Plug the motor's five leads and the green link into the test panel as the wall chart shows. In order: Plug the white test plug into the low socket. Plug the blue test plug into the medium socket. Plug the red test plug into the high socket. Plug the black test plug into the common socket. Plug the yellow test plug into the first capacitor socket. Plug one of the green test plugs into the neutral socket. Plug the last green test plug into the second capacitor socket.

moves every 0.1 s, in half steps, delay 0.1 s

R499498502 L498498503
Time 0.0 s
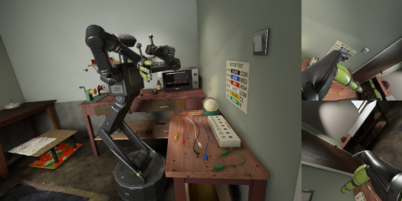C516 R506513433577513437436527428096t515488623i521606624m504606625r487607622l472604602e437468439 L523491502494520402400497505096t515512623i521394624m504394625r487393622l472396602e552520589

B501495495
B503484482
B505470466
B507458454
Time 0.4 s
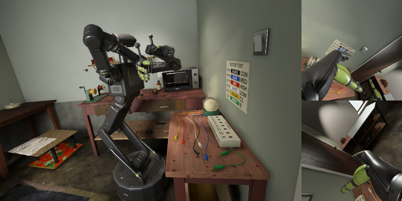C516 R502512428574513434434527430096t515488623i521606624m504606625r487607622l472604602e434468437 L521491498491519402400497509096t515512623i521394624m504394625r487393622l472396602e552519584

B508453449
B507455451
B506464461
L504496519 B503478477
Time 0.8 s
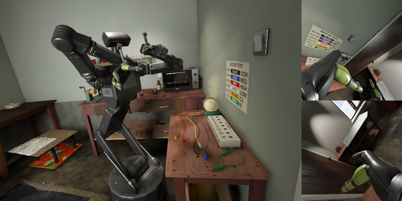C516 R475514398564514424424528441096t515488623i521606624m504606625r487607622l472604602e412468420 L505492463477521405403497523096t515512623i521394624m504394625r487393622l472396602e550519549

B502491490
B508492490
B518482479
B527469467
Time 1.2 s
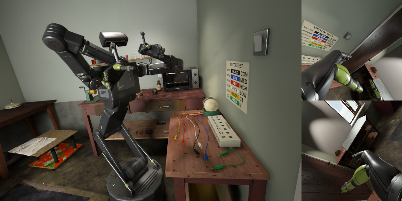C516 R469511395561512421422527444096t515488623i521606624m504606625r487607622l472604602e405467415 L502491460473519406404497527096t515512623i521394624m504394625r487393622l472396602e549520537

B533460458
R489508476 B536456455
B535459457
B530465463
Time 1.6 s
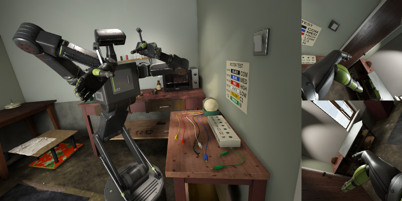C516 R452514364550514415415528455096t515488623i521606624m504606625r487607622l472604602e391468398 L492492423461521410408497539096t515512623i521394624m504394625r487393622l472396602e549519501

B521475473
B510488486
hold
hold
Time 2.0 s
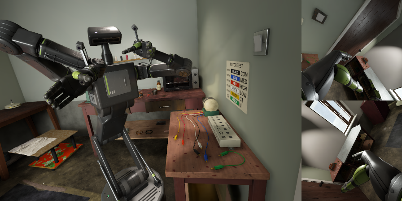C516 R442513352544513411412528460096t515488623i521606624m504606625r487607622l472604602e382467387 L486491409455520413411497546096t515512623i521394624m504394625r487393622l472396602e548519477

hold
hold
hold
hold
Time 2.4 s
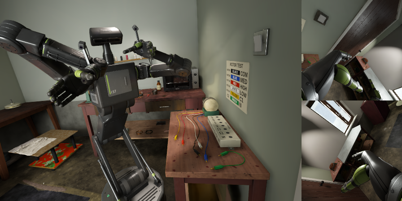C516 R443512354544513411412527460096t515488623i521606624m504606625r487607622l472604602e382468388 L487491411455520413411497545096t515512623i521394624m504394625r487393622l472396602e548519478

hold
hold
hold
hold
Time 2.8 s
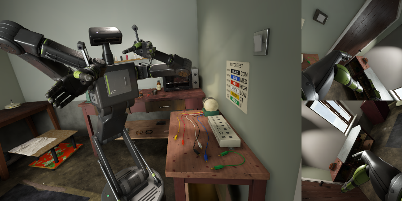C516 R442513354544513411412527460096t515488623i521606624m504606625r487607622l472604602e382468387 L487491410455520413411497545096t515512623i521394624m504394625r487393622l472396602e548519477

Lm500502500
Li498500500m500519499r500511501l500502501
Li496500500m500544485r500542494l502524507
Li495500500m502555462r502564467l506554496
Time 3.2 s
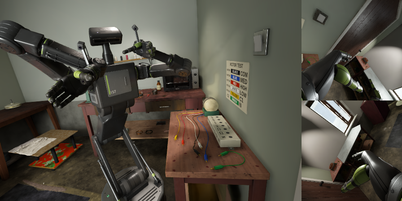C516 R442513354544513411412527460096t515488623i521606624m504606625r487607622l472604602e382468387 L487491410455520413411497545096t515512623i520394624m504406625r487400622l472398603e548520477

Lm502542456r503552448l507561468
Li498500500m502518468r502524456l504538454
Ll502512463
Lm500501494r500500495l500500483
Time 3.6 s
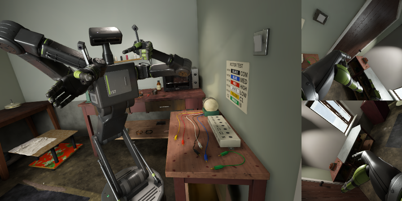C516 R442513354544513411412527460096t515488623i521606624m504606625r487607622l472604602e382468387 L487491410455520413411497545071t515512623i516396624m506456580r490461572l478462570e548520477

Lt500499500i500501500m500500496r500499495l501500494
R496498499500502500500 L503502499503498499500t500488501i500511501
R489498498500504500500 L507508497506496499500t500486501i500512501
R477498492500506500500 L515522488508494498500t500485501i500515501r500500499
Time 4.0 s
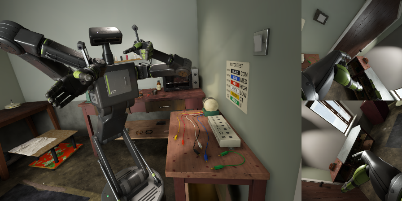C516 R442513353544513411412527461096t515488623i521606624m504606625r487607622l472604602e382468387 L487492410456521413410497544062t515505624i516402625m506456575r490460567l479461560e548519477

R463498487500510500500 L530540477509492497500t500487500i500514500
R451498484500516500500 L543558471512490496500t500487500i500513500
R443500481500518500500 L557572473515490496500t500487500i500512500
R444498482500518500500e468500512 L564580480515488496500t500488500i500512500e518542545
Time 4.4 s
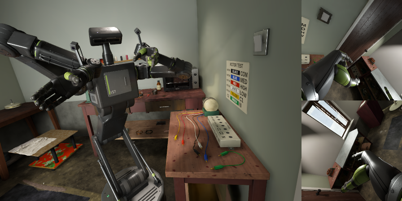C516 R433513350535513407409527469096t515488623i521606624m504606625r487607622l472604602e377469387 L495502404462530412408495539036t515489624i516419625m506456575r490460566l479461559e549524480

R453498488500516500500e477494516 L565586493515488496500t500490500i500512500e520540554
R466496494500512500500e484498509 L567586504515488496500t500491500i500510500e518542560
R479498498500508500500 L567586511515490496500t500492500i499504500e514542562
R490498501 L562588515515490496500t500497500i499503500e511536563
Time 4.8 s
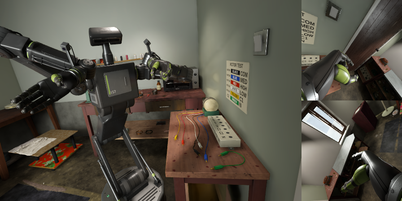C516 R423513346526513404406528478096t515488623i521606624m504606625r487607622l472604602e371470390 L509522403470541414405495530017t515476624i516432625m506456575r490460566l479461559e553533491

R494498501 L562590519515488496500t500497500e508534563
L557588526513488494500t500495499i501507499m500500499r500500499e506530564
L554590531515490496500t500499500i500502500
L549590535515490496500t500493498i501507498m500500499l500500499
